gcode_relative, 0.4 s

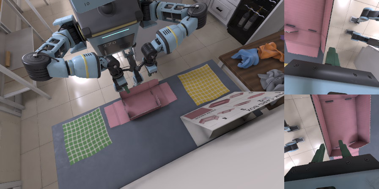R 435 -62 92, 30 14 -94, 95 0 30, 45. L 397 119 93, 0 1 -100, -100 0 0, 0. Base. Camera 870 -93 819, -44 13 -89, 39 92 -6

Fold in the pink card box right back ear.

T1 G91 G1 X-1.6 Y4.8 Z-39.5 A-0.2 B-1.8 C0.0 S45.3
